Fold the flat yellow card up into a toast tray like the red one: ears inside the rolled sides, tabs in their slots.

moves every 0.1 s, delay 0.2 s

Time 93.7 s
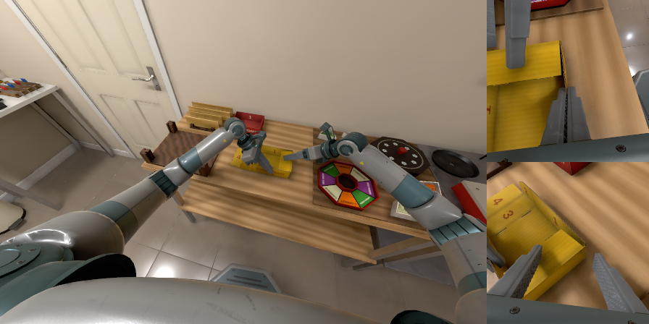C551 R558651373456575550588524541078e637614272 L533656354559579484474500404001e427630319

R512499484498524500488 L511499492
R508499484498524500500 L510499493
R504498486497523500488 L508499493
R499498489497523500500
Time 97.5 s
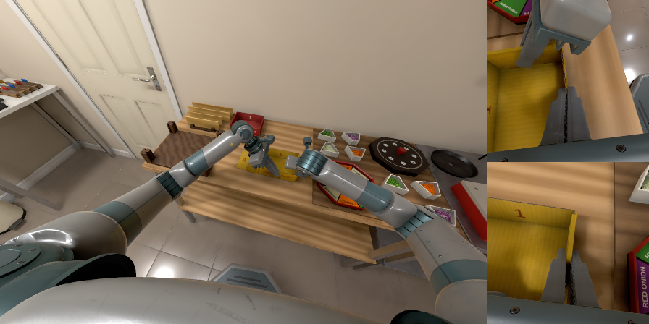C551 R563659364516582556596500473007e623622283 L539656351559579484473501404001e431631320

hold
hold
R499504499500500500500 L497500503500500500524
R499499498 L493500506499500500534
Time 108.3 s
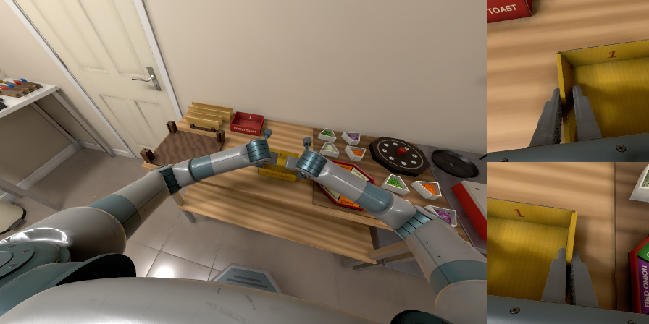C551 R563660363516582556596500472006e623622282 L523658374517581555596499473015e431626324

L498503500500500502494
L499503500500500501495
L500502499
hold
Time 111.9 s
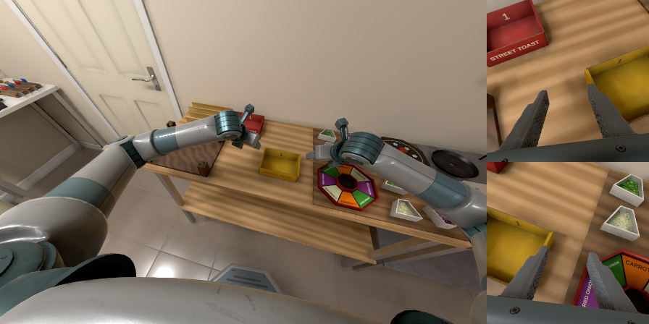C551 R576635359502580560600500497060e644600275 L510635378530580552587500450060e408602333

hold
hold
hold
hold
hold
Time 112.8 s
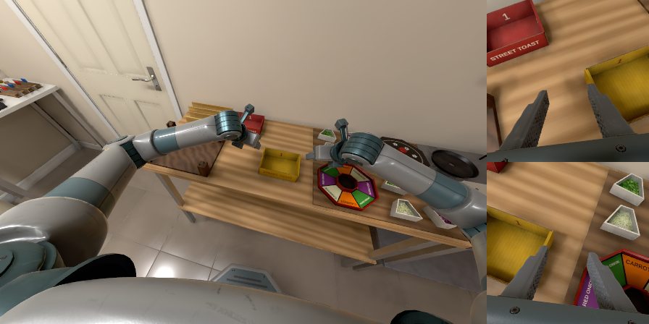C551 R576635359502580560600500497060e644600274 L510635378530580552587500450060e408602333

hold
hold
hold
hold
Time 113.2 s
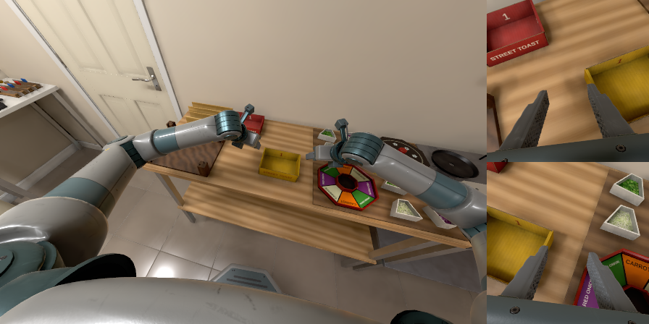C551 R576635359502580560600500497060e644600274 L510635378530580552587500450060e408602333

done
